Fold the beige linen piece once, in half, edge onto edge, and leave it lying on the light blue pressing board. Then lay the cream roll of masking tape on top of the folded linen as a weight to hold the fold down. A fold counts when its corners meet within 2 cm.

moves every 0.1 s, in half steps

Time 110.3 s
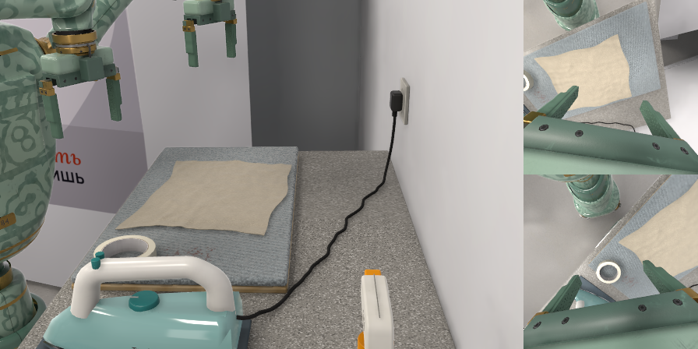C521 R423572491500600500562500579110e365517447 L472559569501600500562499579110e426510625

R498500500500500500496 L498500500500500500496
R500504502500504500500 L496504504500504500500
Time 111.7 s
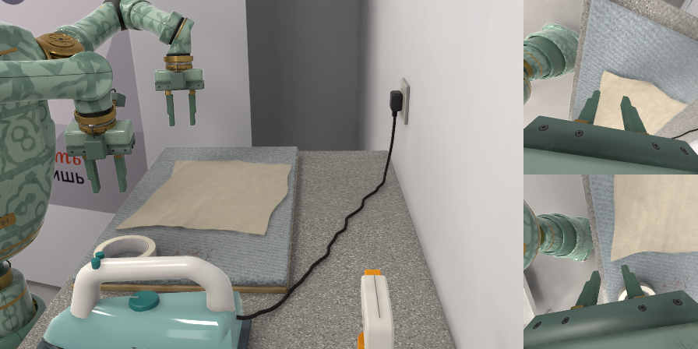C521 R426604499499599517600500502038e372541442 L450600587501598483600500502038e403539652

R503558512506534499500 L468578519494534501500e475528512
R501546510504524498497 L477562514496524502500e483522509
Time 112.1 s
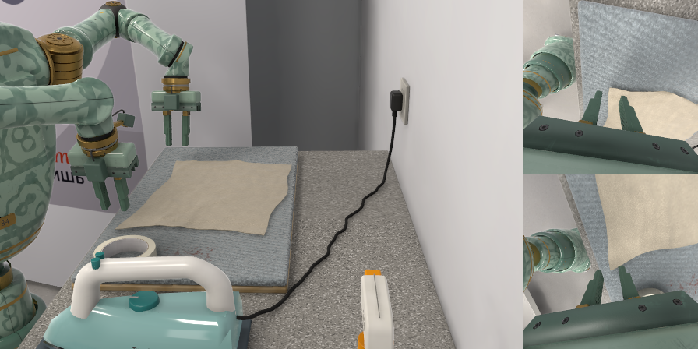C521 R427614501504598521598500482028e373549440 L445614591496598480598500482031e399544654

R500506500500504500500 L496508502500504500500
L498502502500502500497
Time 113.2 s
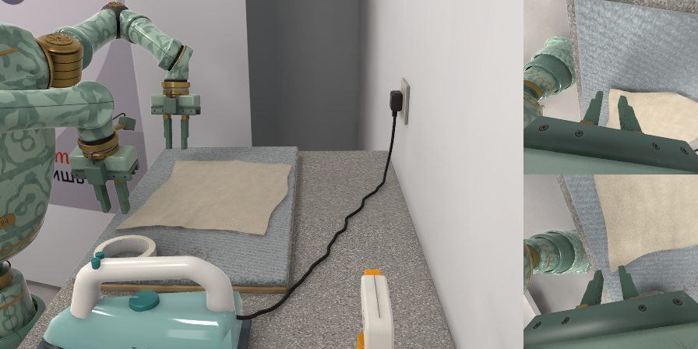C521 R427616503504598520598500481028e374550441 L445616589496598480598500480028e401545654

R502530518 L500526478
R501530514 L500526482
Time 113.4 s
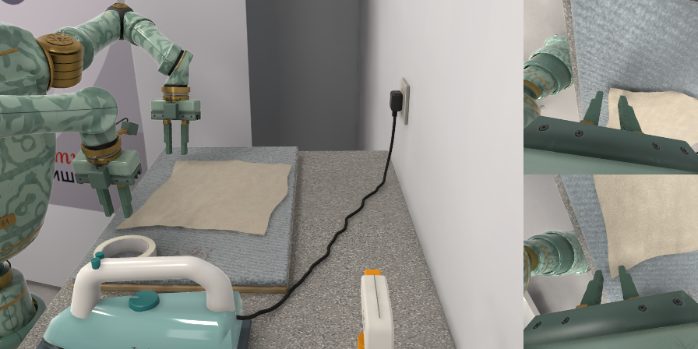C521 R427619504504598520598500481028e375552443 L445618588496598480598500480028e404546653

R501526506 L499524492
R500522504 L498520496
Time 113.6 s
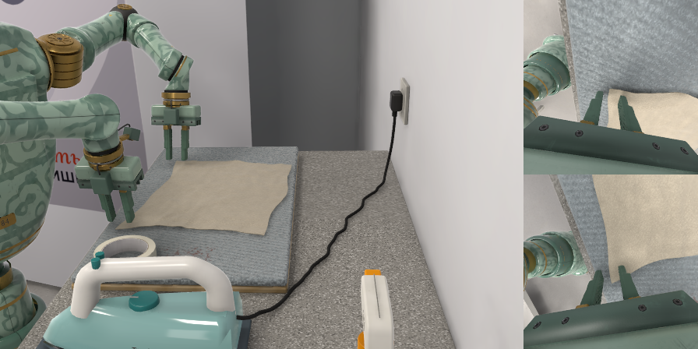C521 R427622505504598520598500481028e375554444 L445622586496598480598500480028e406546653

R498518502 L498518498
R500510500 L500510500
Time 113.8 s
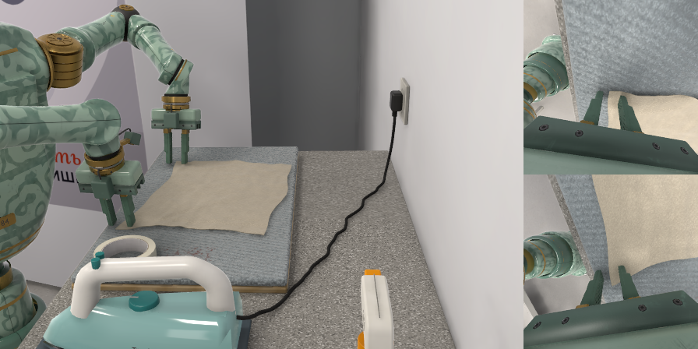C521 R427624506504598520598500481028e376555444 L444624586496598480598500480028e407547653

hold
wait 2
L500506500
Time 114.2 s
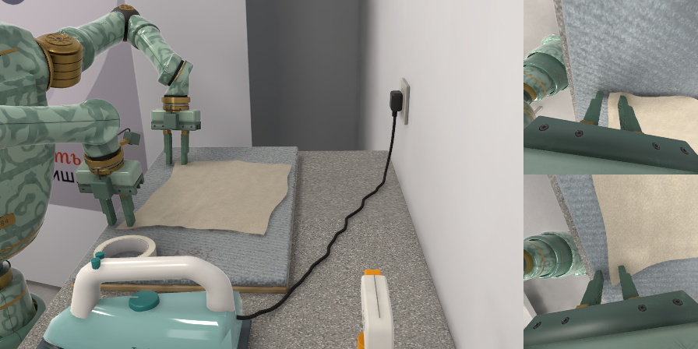C521 R427624506505598520598499481028e376555444 L444624586496598480598500480028e407547653

L500510500
hold
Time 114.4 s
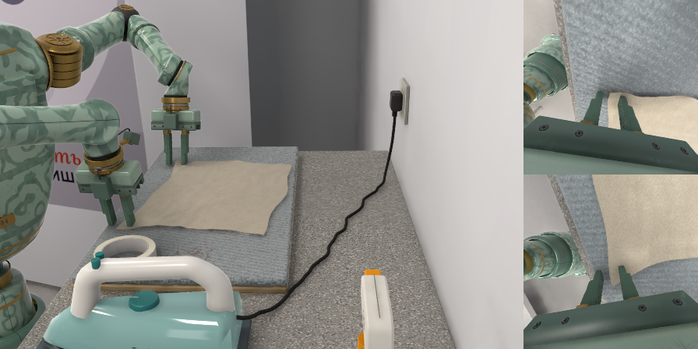C521 R427624506505598520598499481028e376555444 L444624586497598480598499480028e407547653

L500510500
hold
hold
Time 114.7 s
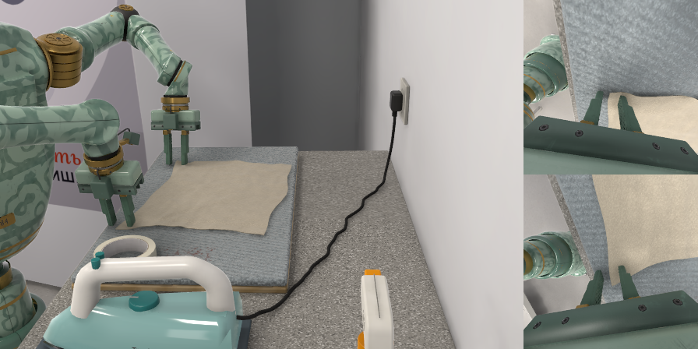C521 R427624506505598520598499481028e376555444 L444624586497598480598499480028e407547653

R498506500500502502491 L498506500500500502491
R498504502500502502482 L498504500500500502482
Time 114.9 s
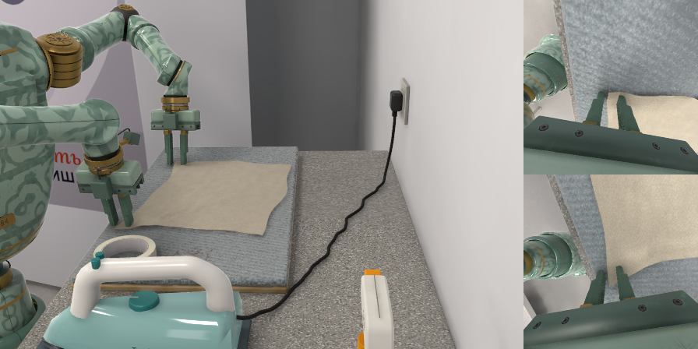C521 R427624506505598520598499480021e375555444 L444624586497598480598499480024e407546653

R494504501502500502500 L496504500
R492504503502500502495 L492504499500500502495
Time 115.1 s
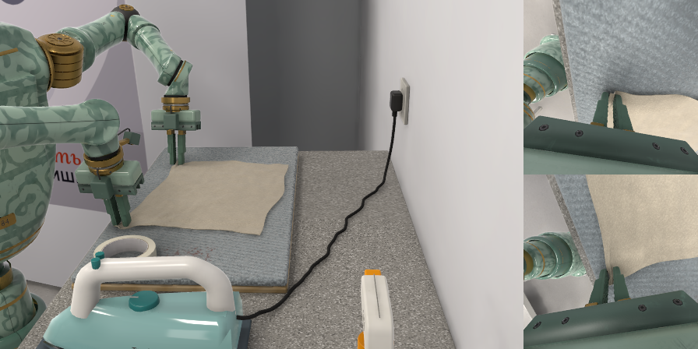C521 R427624506505598520598499480011e375555443 L445624586497598480598499480010e406546653

R492504503500500502495 L492504499500500502495
L494504501
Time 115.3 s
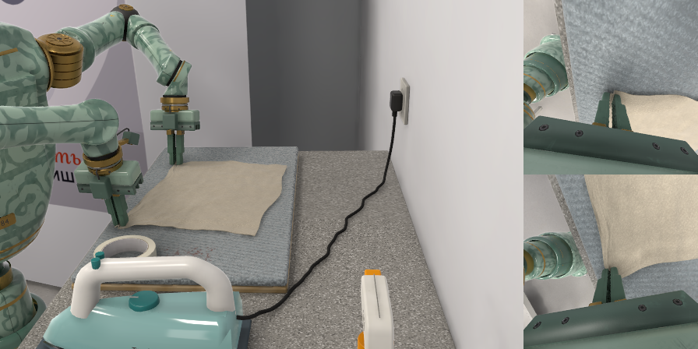C521 R427624506505598520598499480003e375555443 L444624585497598479598499480007e406546653

R494504501 L494504501
L494502501
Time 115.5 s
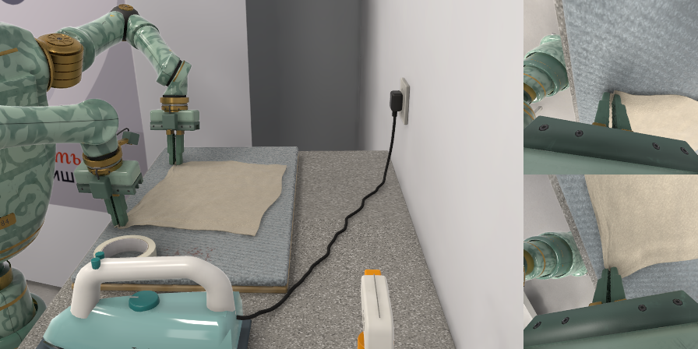C521 R427624506505598520598499480003e375555443 L444624585497598479598499480007e406546653

R492494503 L492494501e496504502
R490482503 L490482501e490502501
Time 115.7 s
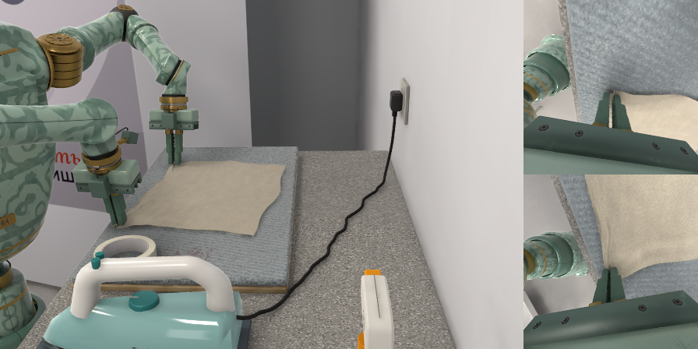C521 R426623506504598520598500480003e375555443 L443623586497598479598499480007e405547653

R490470503 L490470503e484494503
R488468501 L488470503e484492501
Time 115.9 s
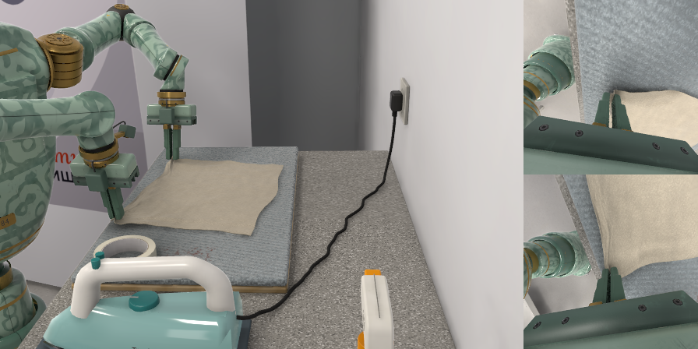C521 R425620507504598520598500480003e375553443 L442620586497598479598499480007e404546654

R492480499 L492480501
R496494500
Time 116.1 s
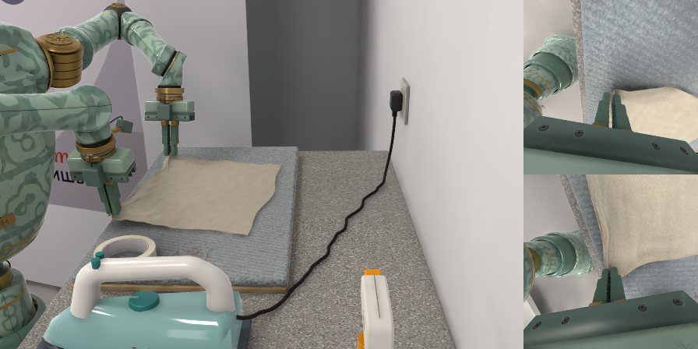C521 R424618506504598520598500480003e374551442 L441618586497598479598499480007e402545654

hold
hold
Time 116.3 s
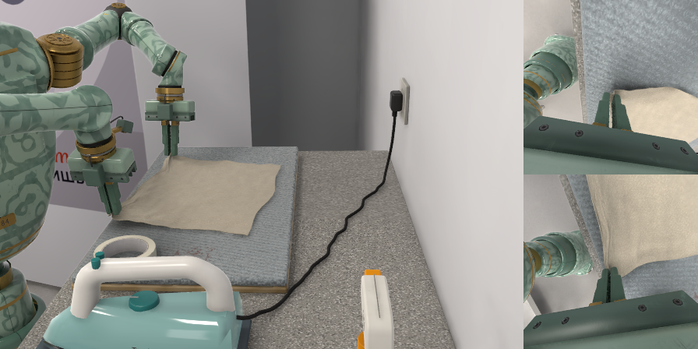C521 R424618507504598520598500480003e374551442 L441618586496598479598500480007e402545654

hold
R492496503500502500500 L498496502500502500500
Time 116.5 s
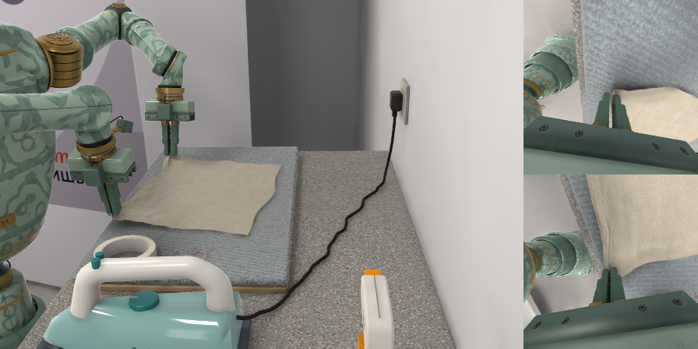C521 R424618507504598520598500480003e374551442 L441618586496598479598500480007e402545654

R483492511500506500500 L497490506500504500500
R468484519500510500500 L497484512500510500500
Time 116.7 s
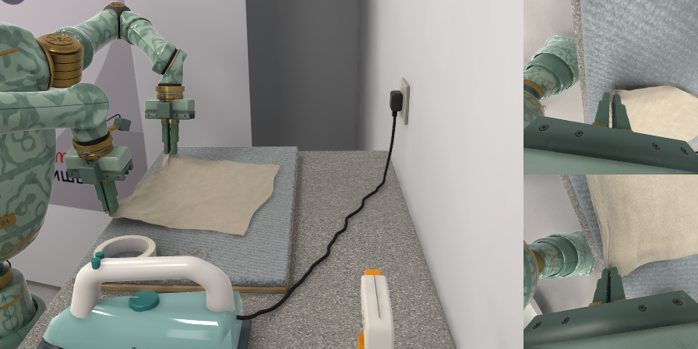C521 R423617507504598520598500478003e374551442 L441617586496598479598500479007e401545654

R454478526500514500500 L497478516500516500500
R445476531500518500500 L495476516500518500500
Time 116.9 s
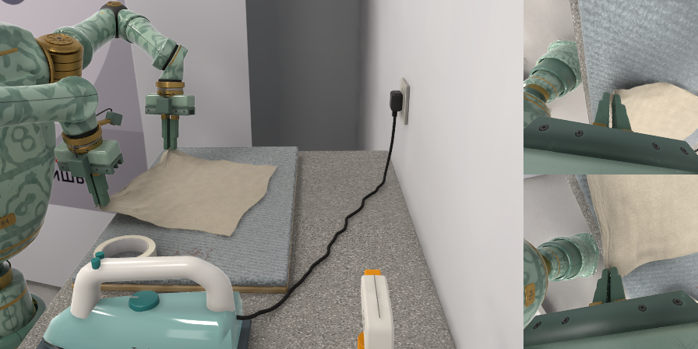C521 R416614511506598520596500471003e373549441 L441614589494598480596500472007e399544654

R441480535500520500500 L490480517500520500500
R441484535500518500500 L490484517500518500500
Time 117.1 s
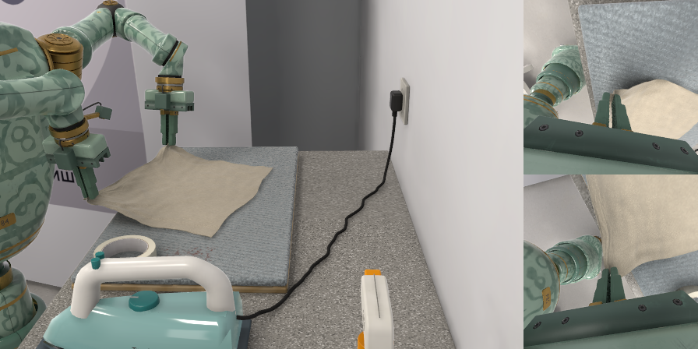C521 R410612515508598519593500464003e373548441 L440612590493598480594500465007e397543655

R445488531500516500500 L489488515500516500500
R460492523500512502500 L491492509500512500500
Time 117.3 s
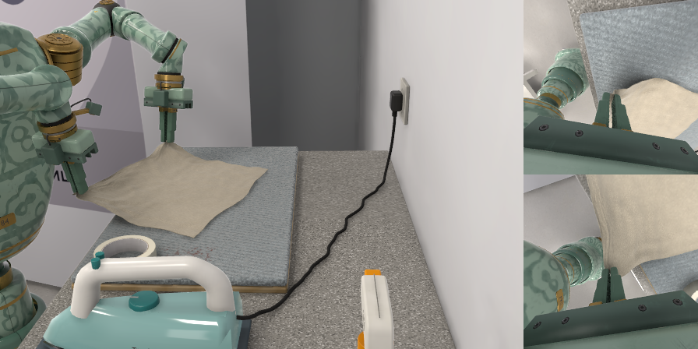C521 R406611518509598519592499460003e373546441 L439612592492598480592500461007e395543655

R475496514500508502500 L495496506502508500500
R487498507
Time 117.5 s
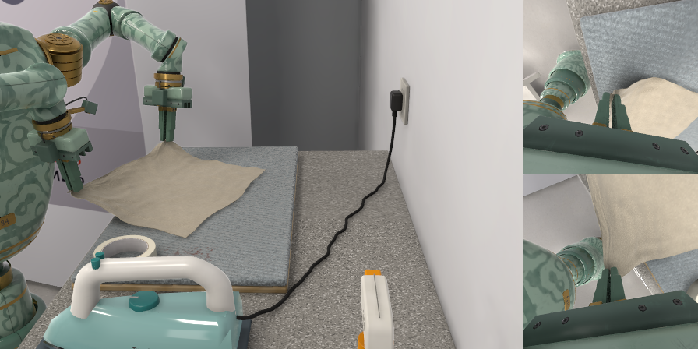C521 R403611519509598519590500457003e373546442 L439611592491598482590500457007e395543655

hold
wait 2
R500500500
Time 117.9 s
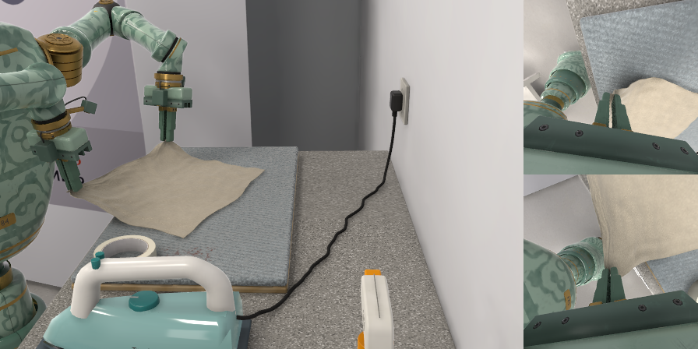C521 R402611520509598519590500457003e373546442 L439611592491598482591500457007e395543655

R506498497502500500500 L504498498
R517494493 L515494493500500502500
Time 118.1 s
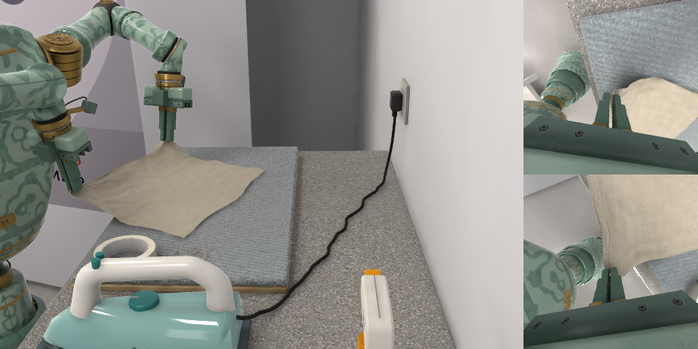C521 R403611519509598519590500457003e373546442 L439611592491598482591500458007e395543655

R537488485504500498500 L536488483501502506500e553512495
R562482477506500497500e493508487 L561482473503502508500
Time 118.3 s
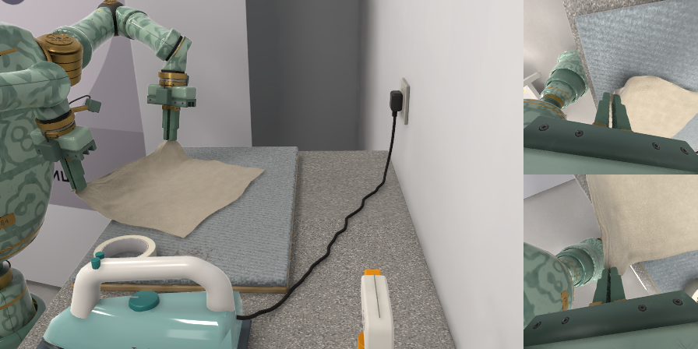C521 R405610519509598520590500457003e373546441 L441610591490598482590501457007e401544654

R581478469508500495500 L577478466505502510500
R587476463510498495500 L583478463505502510500
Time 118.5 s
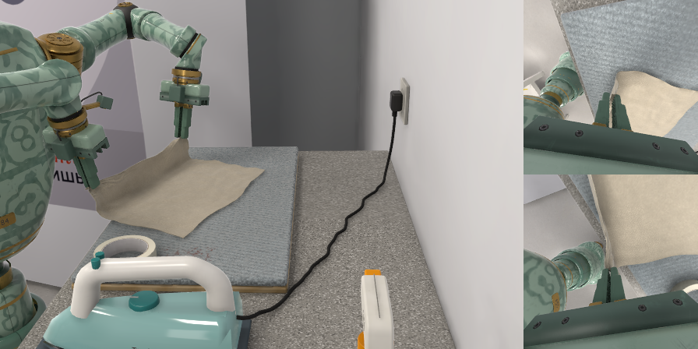C521 R415607515511597523590500457003e372547440 L451607587485598484590506456007e412545651

R587480463512498495500 L587482463505502510500
R587490463513500493500 L587492463507502513500
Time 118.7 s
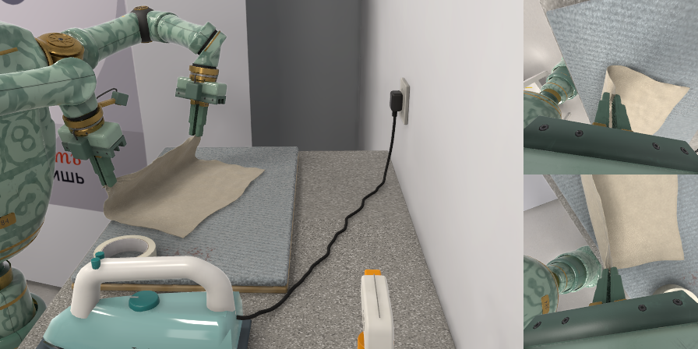C521 R425605510512595528591501458003e372548439 L460605583481597486589511456007e423548646

R587508463511500493500 L587510463507502513500
R585528465511500493500 L585528465505502510500
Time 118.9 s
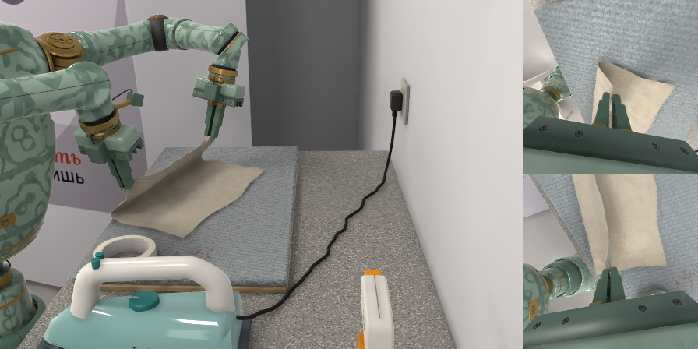C521 R432605507514594531591501458003e373551440 L467605580477596488588516456007e434554639

R579542467510500495500 L581540469505502508500
R573548470508500495500 L575546472505502508500
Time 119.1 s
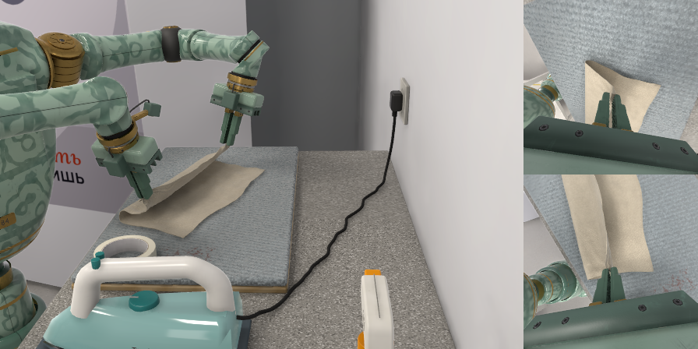C521 R441609504515593535591501458003e375555442 L476609576472596490587521455007e442560631

R558544475506500495500 L558542479
R538530483 L539530487502500502500
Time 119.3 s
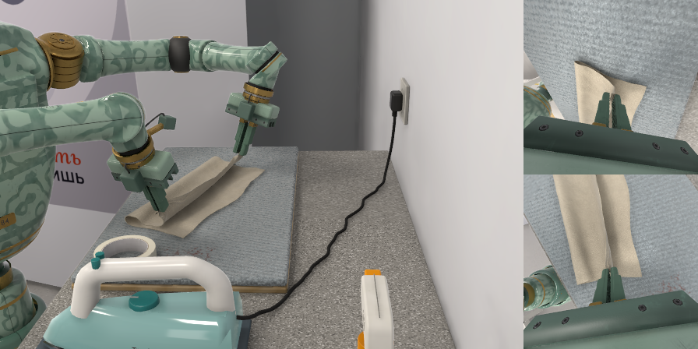C521 R450615500516591538591501458003e376560445 L485615572468594492586525455007e447565624

R519516492 L521516494
R506506499500500498500 L508506499
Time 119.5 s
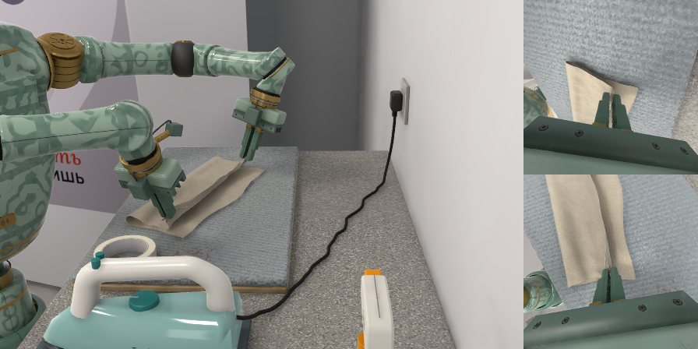C521 R452617499517591539591501458003e377561447 L487617571467594492586526455007e449566622

R502502500
R500500500
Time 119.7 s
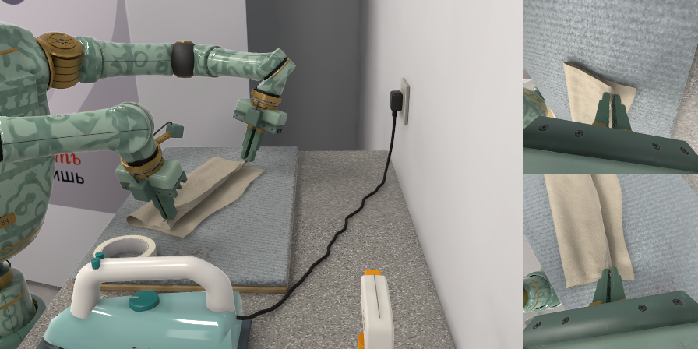C521 R453618498517590539591500459003e377561447 L488618571468594492586525455007e449566621

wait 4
R498498500 L498498500
hold
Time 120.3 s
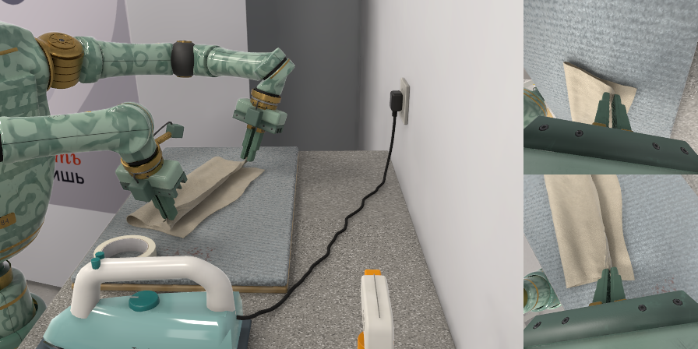C521 R453618498517591539591500458003e377562447 L488618571468594492586525455007e448566622

hold
hold
R504504498 L506502499
